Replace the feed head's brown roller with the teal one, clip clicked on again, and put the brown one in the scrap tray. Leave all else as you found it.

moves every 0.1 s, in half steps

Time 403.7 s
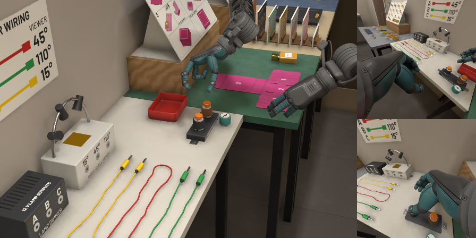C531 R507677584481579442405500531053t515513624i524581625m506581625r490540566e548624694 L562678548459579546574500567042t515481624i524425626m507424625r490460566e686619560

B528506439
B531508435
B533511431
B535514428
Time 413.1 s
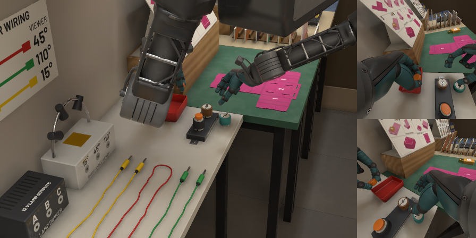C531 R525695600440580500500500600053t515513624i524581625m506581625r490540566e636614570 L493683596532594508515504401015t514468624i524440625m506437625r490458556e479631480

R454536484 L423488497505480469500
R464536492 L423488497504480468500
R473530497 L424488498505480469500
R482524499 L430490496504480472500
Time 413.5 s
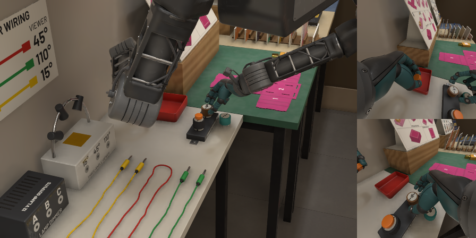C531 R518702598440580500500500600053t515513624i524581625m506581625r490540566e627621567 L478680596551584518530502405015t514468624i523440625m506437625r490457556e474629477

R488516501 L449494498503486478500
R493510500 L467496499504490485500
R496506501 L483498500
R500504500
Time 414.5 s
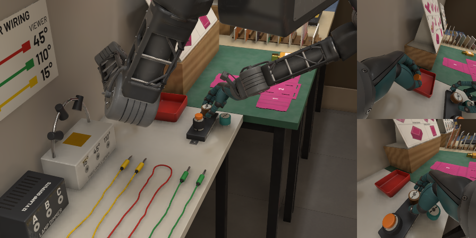C531 R516704598440580500500500600051t515514624i524580625m506580625r490540566e624623566 L472679596557579523536501407015t514468624i523440625m506437625r490457556e472628476

Rt500512500i500488500m500488500
Rt500511500i500489500m500489500
Rt500503500i500495500m500495500
R500498500t500505499i500497499m500497499r500500499
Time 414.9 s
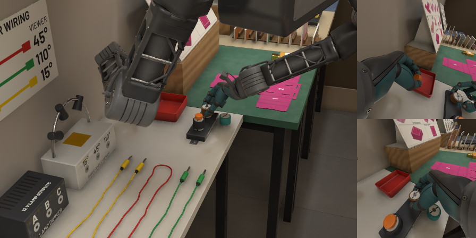C531 R516704598440580500500500600030t515523625i524568626m507569626r490540566e624623566 L472679596557579523536501407015t514468624i523440625m506437625r490457556e472628476

R500482500t502520494i499491497m499491496r500500497
R500464500t503532488i498485495m499485493e517490513
R500446500i498484495r500500497e522484516
R496434501t503533487i498481494m499482493r500500497
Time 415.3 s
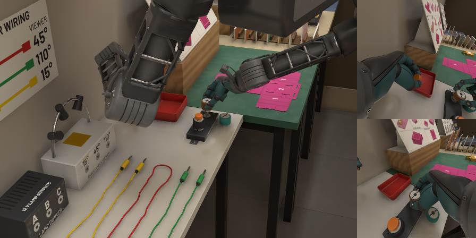C531 R516697598440580500500500600027t516526624i524568625m506568625r490540563e627621568 L472679596557579523536501407015t514468624i523440625m506437625r490457556e472628476

R478438511
R453452524500504500500t503531488i497482494m500483493r500500497
R427478539500506500500t502526491i497488496m501484494r500501497e442538512 Lt501485495
R410504543500508500500t500518495i498492498m501488496e416548514
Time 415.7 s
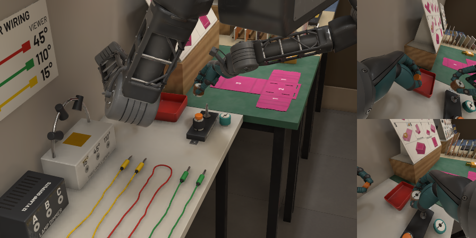C531 R507687603440580501502500600024t516527624i524565625m506568625r490540560e622624570 L472679596557579523536501407015t514468624i523440625m506437625r490457556e472628476

R405516547500508500500t500516496i498493498m500490497r500501497e405546512
R407518546500508500500t500517495m500489497e403540509
R415524542500508500500i498492498r500501498e408532510 Lt502483494m500509496
R427530536500506500500t501520494m500488496e417522509
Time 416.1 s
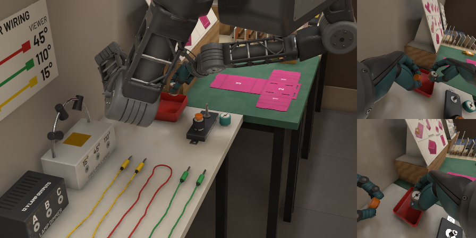C531 R487692613440580505509500600025t516526624i524565625m506568625r490541557e602633573 L472679596557579523536501407015t514468624i523440625m506437625r490457556e472628476

R455532523500504500500t501521493i499490497r500501499e442512505
R481528511m500487495r500501499 Lt502482494i498510496m500510496
R497518502i498490497 Li498511496
Rt500515496i498493498m500490496 Lt502481494
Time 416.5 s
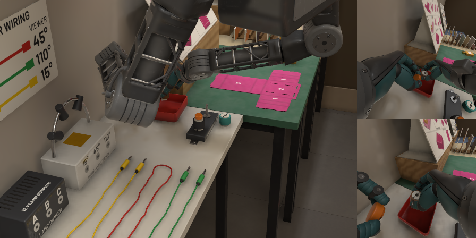C531 R481697616440580506510500599025t516527624i525565625m506568625r490543556e593635574 L472679596557579522536501407015t514468624i523440625m506437625r490457556e472628476

hold
R500500500t500516496
R500504500m500490497
R497516500
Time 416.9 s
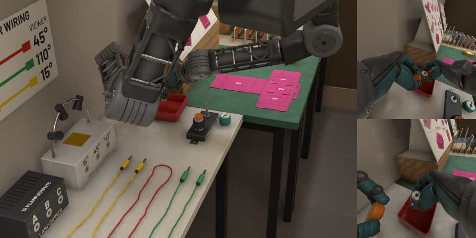C531 R481698616440580506510500599026t516526624i524565625m506568625r490543556e593635574 L472679596557579522536501407015t514468624i523440625m506437625r490457556e472628476

R496530501
R496542498
R497548500e481502511 Lt502482494i499510497
R500540500e484500522
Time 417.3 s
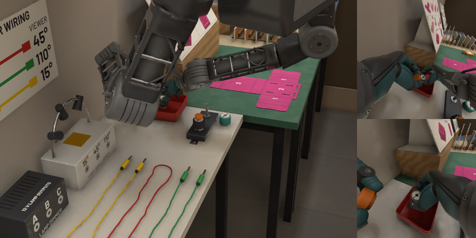C531 R480706616440580506510500599026t516526624i524565625m506568625r490543556e590635574 L472679596557579522536501407015t514468624i523440625m506438625r490457556e472628476

R500526503t500518495e490498520
R500512500t500517495
Lt502484495m500508497
Rt500520494i499492497m500489496
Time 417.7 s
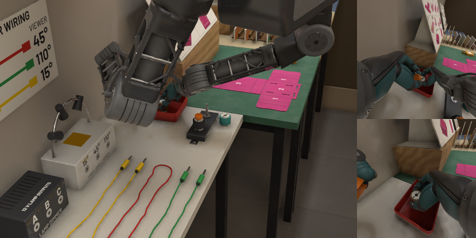C531 R479709617440580506510500599025t516526624i524565625m506568625r490543556e588635577 L472679596557579523536501407014t513468624i524440625m506438625r490457556e472628476

Rt500523493i498490497m500487495 Li498508496
Rt500518495i499492498m500490497 Lt503485496i498508497
Rt500506499i499498500m500497500
Rt500499500i500501500m500501500 Lt503483495i498509497m500509496
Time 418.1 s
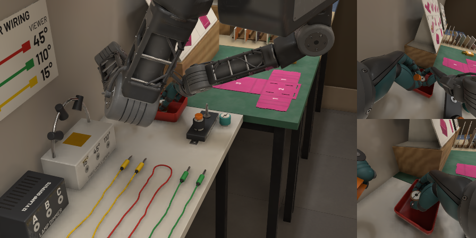C531 R479709617440580506510500599026t516526624i524565625m506568625r490543556e588635577 L472679596557579523536501407015t514469624i524440625m506438625r490457556e472628476

R502502499t500497500i500503500m500503500
Rt500495500i500505500m500505500
Rt499493500i499509500m500507500r500498504
R501496502t499495500m500505500r500497506
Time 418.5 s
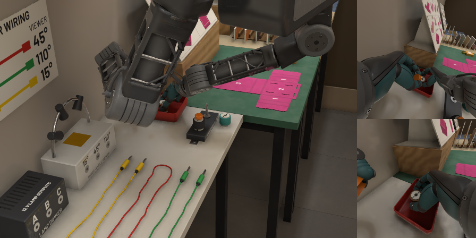C531 R480709616440580506510500599036t516521624i524571625m507573625r490542556e588635577 L472679596557579522536501407015t514469624i524440625m506438625r490457556e472628476

R504482499m500502500r500498508 Lt502484495i498509497m500508497
R507466500i500501500
R510444497r500500504
R518432494500502500500
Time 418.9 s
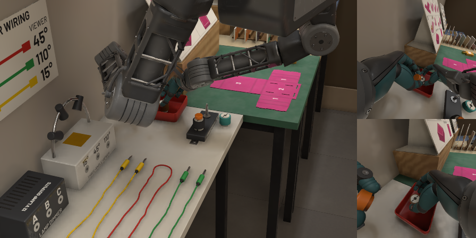C531 R481704616440580506510500599042t515518624i523575625m507576625r490540564e593635577 L472679596557579522536501407015t514469624i523440625m506438625r490457556e472628476

R545446480500506500500r500500502e554490493
R572470467500510500500e569486482
R589492460500512500500e575482470
R594504456500512500500e573478464
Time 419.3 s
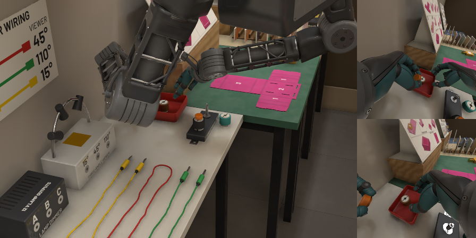C531 R495694610441580510517500599042t515518624i523575625m507575625r490540566e606632573 L472679596557579522536500407015t514469624i523440625m506438625r490457556e472628476

R594508456500512500500e570474464
R596508455500514500500e567470463
R596508455502514499500e564466466
R591506456500512500500
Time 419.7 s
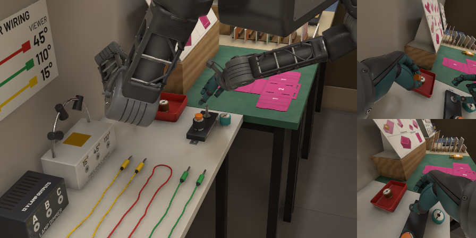C531 R515696600442580516526500597042t515518624i523575625m507575625r490540566e621625565 L472679596557579522536501407015t514469624i523440625m506438625r490457556e472628476

R583506461500512500500
R571506468500510500500
R550504476500506500500
R533504484500504500500
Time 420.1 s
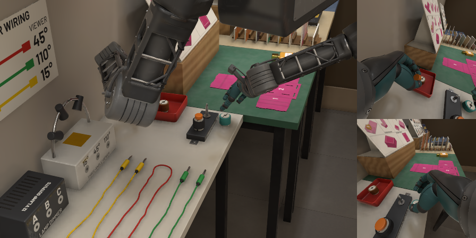C531 R531697593443580519533500595042t515518624i523575625m507575625r490540566e630619559 L472679596557579522536500407015t514469624i523440625m506438625r490457556e472628476

R520502490e510492500
R512502493500502500500
R508500497
R505502496500502500500
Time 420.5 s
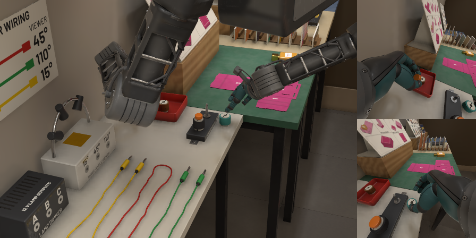C531 R534697592444580520534500594042t515518624i523575625m507575625r490540566e632617559 L472679596557579522536501407015t514469624i523440625m506438625r490457556e472628476

hold
hold
hold
R497514502t500495500i500506500m500505500
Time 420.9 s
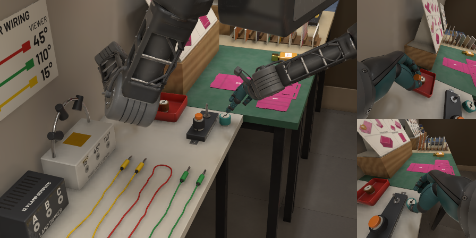C531 R534698592444580520535500594043t515518624i523575625m507575625r490540566e632617559 L472679596557579522536501407015t514469624i523440625m506438625r490457556e472628476

R492530503
R488538504m500505500
R486540505
R489536505
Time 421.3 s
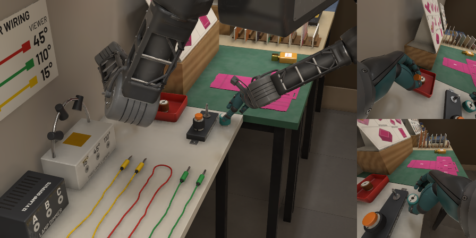C531 R532706593444580521535500594053t515513624i524581625m507581625r490540566e628621558 L472679596557579522536501407015t514469624i523440625m506438625r490457556e472628476

R492528503
R494520502
R497514502
R498508501
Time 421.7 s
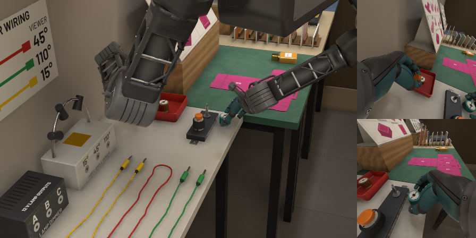C531 R531710593444580521535500594053t515513624i524581625m507581625r490540566e625623558 L472679596557579522536501407015t514469624i523440625m506438625r490457556e472628476

R500504500
hold
hold
hold
R497500502t500513500i500488500m500488500
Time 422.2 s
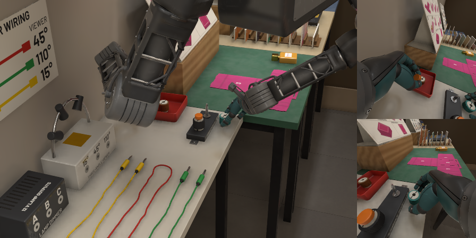C531 R531710593444580520535500594053t515513624i524581625m507581625r490540566e624623558 L472679596557579522536501407015t514469624i523440625m506438625r490457556e472628476

R494502502
Rt500513500i500488500m500488500
Rt500502500i500499500m500498500
Rt501513496i499494498m499494497r500500498
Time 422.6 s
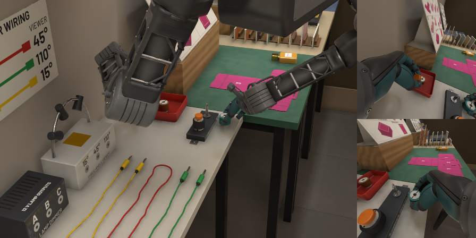C531 R530710593444580521535500594031t515524625i524570625m507570626r490540566e624623558 L472679596557579522536501407015t514469624i523440625m506438625r490457556e472628476

R500496500t503527490i498487496m499487494r500500497
R500484500t504535486i498482495m499483493
R500468500r500500497e515490507
R500452500t503533487i498481495m500482494r500500497e522486506
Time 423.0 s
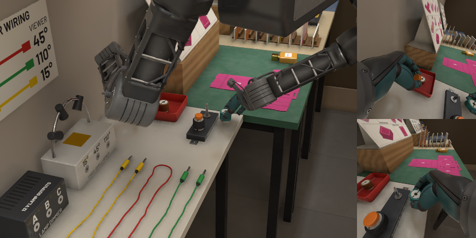C531 R530706593444580520535500594026t516527623i524568625m506569624r490540562e625622559 L472679596557579522536501407015t514469624i523440625m506438625r490457556e472628476

R498440501t502530489i498484495m500484494e525482504
R494434502502496499500t501522493i499488497m500487496r500501497
R486434505500490497500t501522493i499489497m500489496r500501497
R475446510501480494500t501521494i498490498
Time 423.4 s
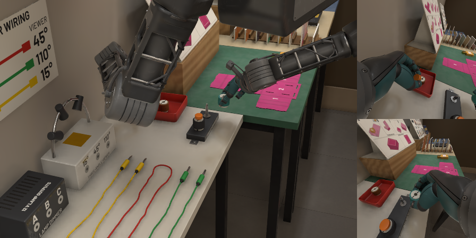C531 R528692594444581518530500595027t515526624i524568625m506569625r490541559e630619560 L472679596557579522536501407015t514469624i523440625m506438625r490457556e472628476

R463460514501472492500t501520494i498491497m500490496r500501497
R456476515500468490500t501519495i498491498m499490497
R458488513500468490500m499491497r500501498 Lt503485495m500508496
R462498513500470490500t501520494m500490497r500501499e486508552
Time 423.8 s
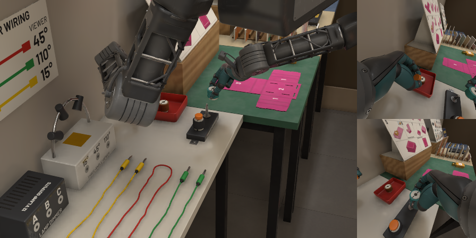C531 R520688596447585507510498600027t515526624i524568625m506569625r490542556e630619569 L472679596557579523536501407015t514469624i523440625m506438625r490457556e472628476

R468506511501476492500t501521494e484508546
R479512508501484494500t500520494 Lt502483495
R490518503499492498500 Lt502481493i498510496m500509496
R496516501499496498500 Lt502480493
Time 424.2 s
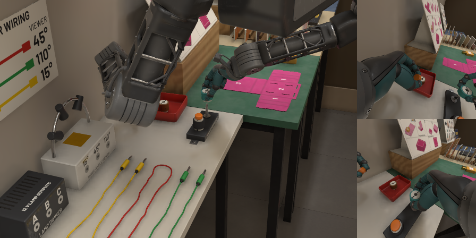C531 R516690598451587501497497600027t515526624i524568625m506569625r490543556e627621576 L472679596557579522536501407015t515469624i523440625m506438624r490457556e472628476

R498512501
R500508500 Lt502479493i498511496m500510496
hold
R500502500 Lt502478492
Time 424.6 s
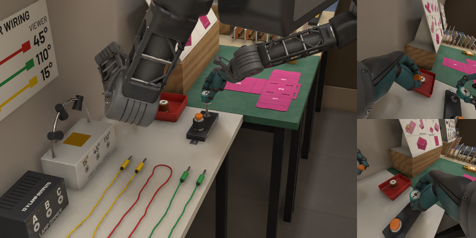C531 R515692598451587500496498600027t515526624i524568625m506569625r490543556e626621576 L472679596557579522536501407015t515469624i523440625m506438624r490457556e472628476

Lt502479492
Lt502479493
hold
hold
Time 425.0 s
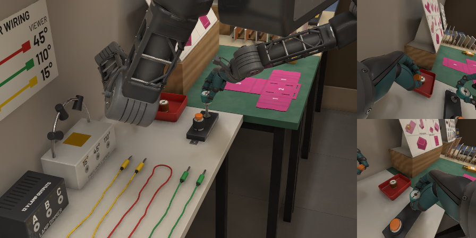C531 R515692598451587500496498600027t515526624i524568625m506569625r490543556e626621576 L472679596557579522536501407015t515469624i523440625m506438625r490457556e472628476

R501502502499494506500 Lt502481494i498510497m500510496
R501506504497490510500
R502512503498492507500 Lm500509496
R500516500 Lt502482494i499509497m499508496
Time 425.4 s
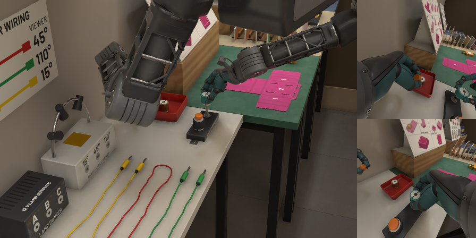C531 R515694598447585496491499600027t515526624i524568625m506569625r490543556e627620578 L472679596557579523536501407015t515469624i523440625m507438625r490457556e472628476

R500518497 Lt502483495m499508497
R500516500 Lt501484495i499508497
R500510500 Lt501483495
hold
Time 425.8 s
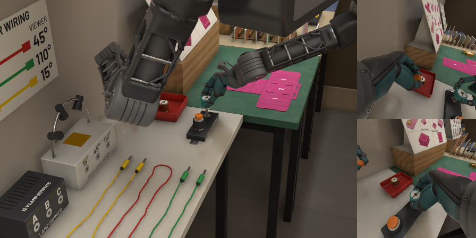C531 R515697598447585496491499600027t515526624i524568625m506569625r490543556e627621577 L472679596557579522536501407015t514469624i523440625m506438625r490457556e472628476

hold
hold
R500510500498500501500
R500522500
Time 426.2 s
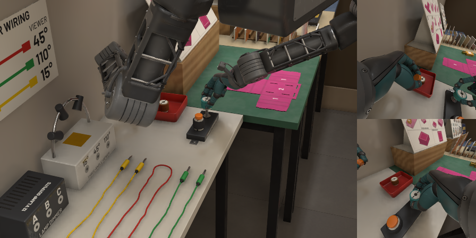C531 R515698598447585496491499600027t515526624i524568625m506569625r490543556e626621577 L472679596557579522536501407015t514469624i523440625m506437625r490457556e472628476

R500530500 Lt502484495
R500530500501500502500e490506500
R500524500e491506501
R500516500
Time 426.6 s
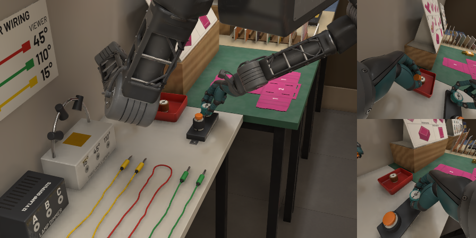C531 R515704598446584496491499600027t515526624i524568625m506569625r490543556e624622576 L472679596557579523536501407015t514469624i523440625m506437625r490457556e472628476

R500508500
R500502500
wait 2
Rt500510498i499495499m500495499
R500500500t500499500i500499500m500499500 L503500500
Rt500498500i500502500m500502500 L513502501498504504500
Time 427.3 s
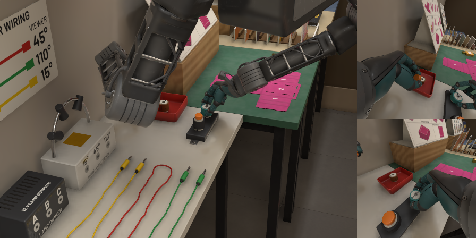C531 R515704598446584496491499600029t515525624i524568626m506569625r490543556e624623576 L472679596557579522536501407015t514469624i523440625m506437625r490457556e472628476

Rt500496500i500504500m500504500 L527506500498508511500
Rt500490500i500511500m500511500r500499502 L544508503497512520500
R503498500t500488500i500512500m500511500r500499505 L560512504495516524500
R507486502t500492500i500508500m500507500r500499506 L570512504496518528500
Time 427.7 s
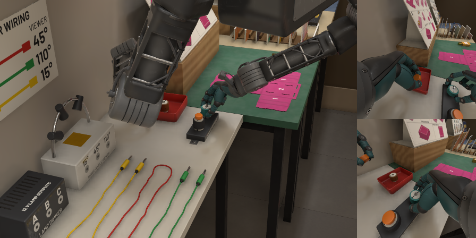C531 R516704598446584496491499600050t515515624i524580626m506580625r490542559e624623576 L482682596547587514526502403015t514469624i523440625m506437625r490457556e474629477

R514472502r500499505 L571514503494518529500
R526456501r500499505 L573514501494518529500
R536446506498500501500r500499504 L571514503497518530500
R555450517499504506500 L572514504497518530500
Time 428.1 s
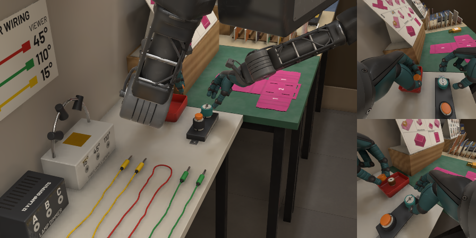C531 R522694599446584496491499600052t515513624i524581626m506581625r490540565e631617578 L497685596527596507512504401015t514469624i523440625m506438625r490457556e479631479

R567462528499508508500e556442519 L571516503494518529500
R572476531500510510500r500500501e551442515 L573516501494518529500
R565484532500510510500 L568518502496518528500
R548492522499508508500 L558524502495516524500
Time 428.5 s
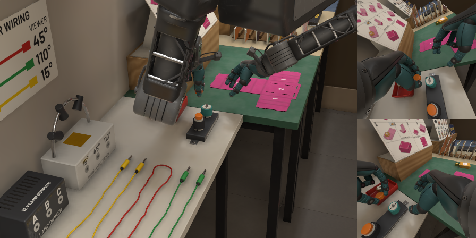C531 R536689605440580499498500600052t515513624i524581626m506581625r490540566e642605581 L511689596507600501498501400015t514469624i523440625m506438625r490457556e486632484

R529496516 L546530501497512520500
R513498508500502503500 L526530501498508511500
L513526498499504506500
L503518500t503484495m500508496
